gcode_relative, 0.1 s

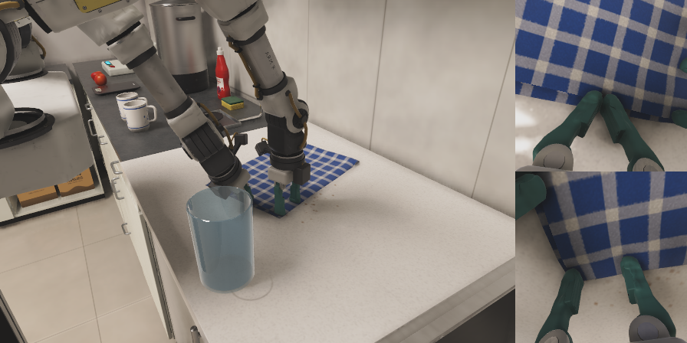R 495 -164 19, 0 0 -100, 92 38 0, 40. L 432 -91 16, 47 16 -86, 33 -94 0, 0. Camera 148 -701 430, 41 79 -47, 87 -48 -5

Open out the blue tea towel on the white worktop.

T1 G91 G1 X-7.5 Y4.3 Z0.0 A0.0 B0.0 C0.0 S40.0
T2 G91 G1 X-6.6 Y5.1 Z-0.1
